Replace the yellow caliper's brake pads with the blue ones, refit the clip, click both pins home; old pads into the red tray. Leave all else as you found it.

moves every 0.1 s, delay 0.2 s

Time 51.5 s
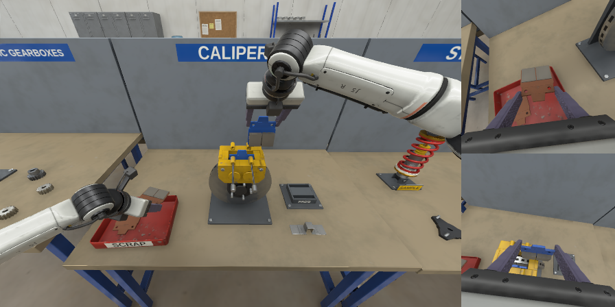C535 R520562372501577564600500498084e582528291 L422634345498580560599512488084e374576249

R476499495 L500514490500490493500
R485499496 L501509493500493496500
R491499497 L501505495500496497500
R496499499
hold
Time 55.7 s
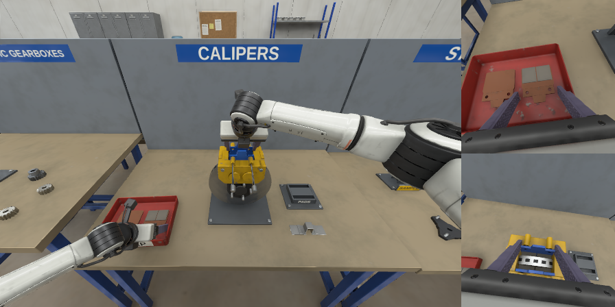C535 R508589377502577563600500498084e572540296 L422657340497580559600500505099e377585243

hold
R500500500499500500516 L500497499
L500491499
L500481500
L500472500
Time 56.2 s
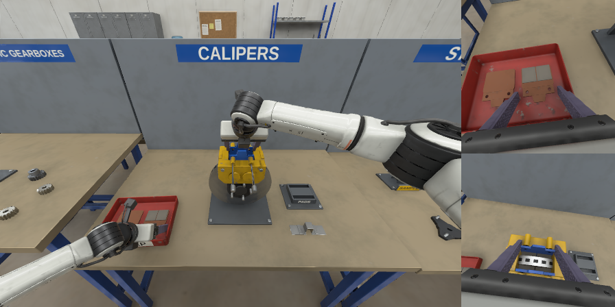C535 R508589377501578563600500498096e572540296 L422655339497581559600500505099e376584243

L494464497501501500500e487479497
L487461492501502500500
L481463486502503500500
L477468483503503500500
R500495499 L478474485503503500500
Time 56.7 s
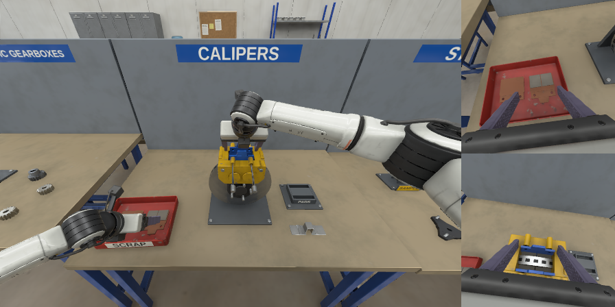C535 R508589377501578563600500498100e572540296 L417637336499579561600500502099e368573239

R500488498501500500500 L482479488503502500500
R501478496 L488485492502501500500
R503471493 L493492495
R510473490 L497497498500501500500
R521480487501499500500
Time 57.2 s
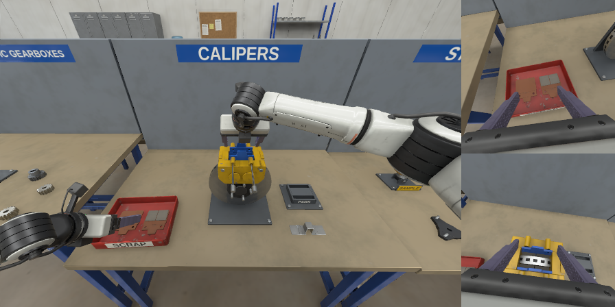C535 R509580375501577564600500498100e573536295 L408626330501577564600500499099e362559229

R534489485 L500500500
R543496482
R547499480
R548500480e544500477
R549502479e543500473
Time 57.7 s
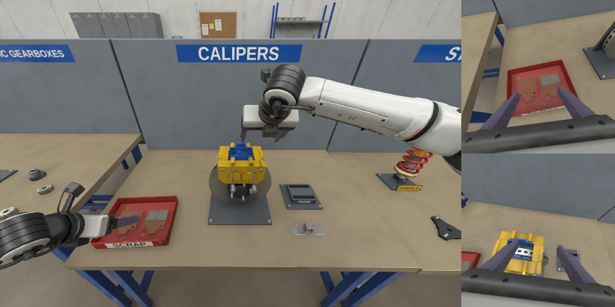C535 R528574365500576565600500499100e594535288 L408626330501577564600500498099e362559228

R548505478
R546511478499501499500
R544517477
R539526477498500500500
R533533478
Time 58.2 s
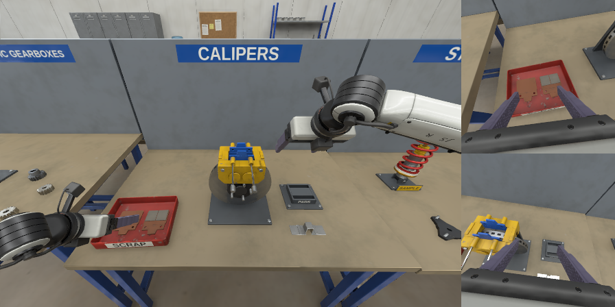C535 R554578353501577564600500498100e616538270 L408626330501577564600500498099e362559228

R526540479
R520544479
R514547481498500500500
R510549482e507510485
R508549483e505508488
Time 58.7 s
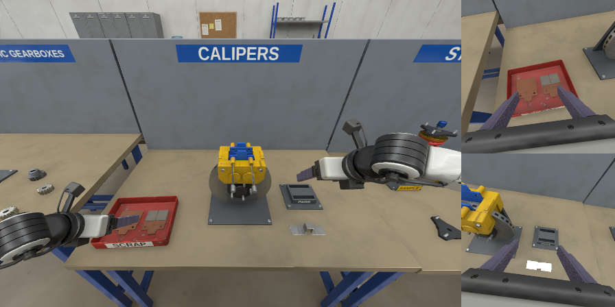C535 R567601341501578563600500499100e627546254 L408626330501577564600500498099e362559228

R508549483499500500500e503511490
R508549483498500500500
R508548483
R507542485
R506535488499500500500
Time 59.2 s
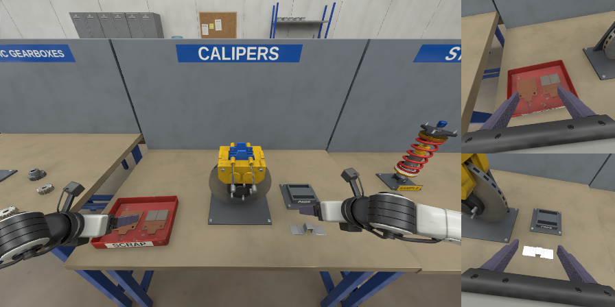C535 R572628331501579561600500499100e629552248 L408626330501577564600500498099e362559228

R505524492
R503514495
R501506497
R500502499
hold
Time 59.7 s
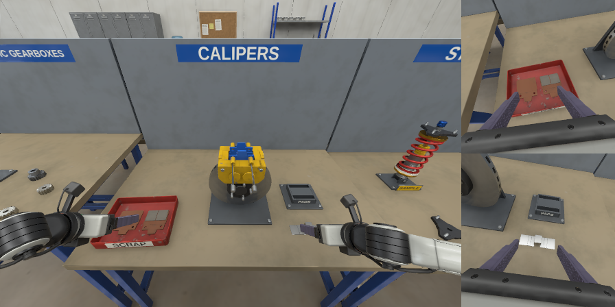C535 R574640327501580560600500499100e629556246 L408626330501577564600500498099e362559228

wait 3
R500500501
hold
R500499501
hold
R500500500
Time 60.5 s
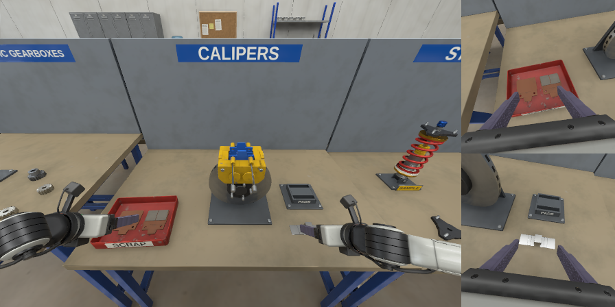C535 R574640327501580560600500499100e629556247 L408626330501577564600500498099e362559228

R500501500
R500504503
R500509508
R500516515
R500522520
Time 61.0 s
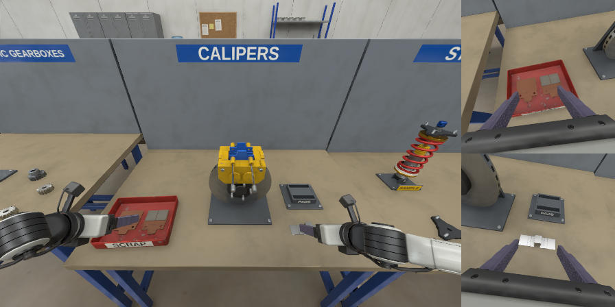C535 R574642329501580560600500499100e629557248 L408626330501577564600500498099e362559228

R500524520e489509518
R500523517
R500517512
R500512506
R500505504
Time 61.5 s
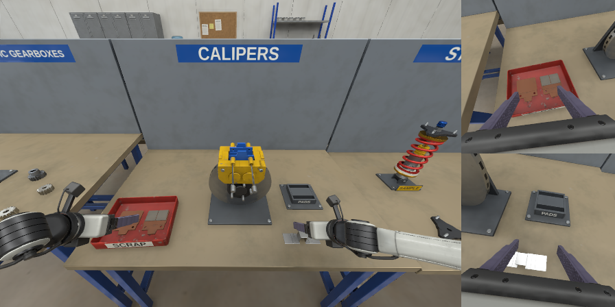C535 R574654338501580560600500499100e623562256 L408626330501577564600500498099e362559228

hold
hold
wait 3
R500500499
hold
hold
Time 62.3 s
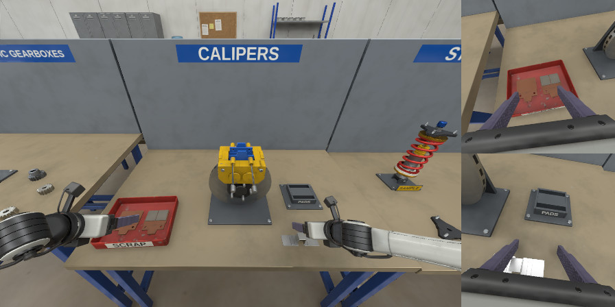C535 R574655339501580560600500499100e623563257 L408626330501577564600500498099e362559228

hold
R501496500
R500490500
R498484499
R495482496
R489487490
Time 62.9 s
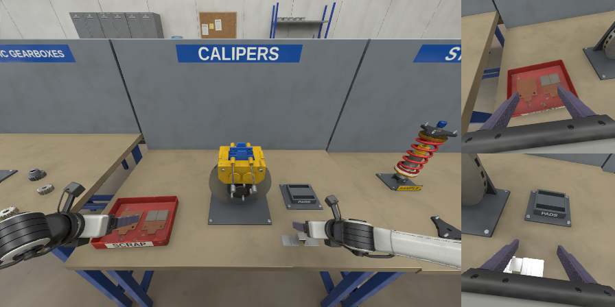C535 R574652339501580560600500499100e624562256 L408626330501577564600500498099e362559228

R482495483
R479500481
R480503482e495505506
R487510488
R494517495
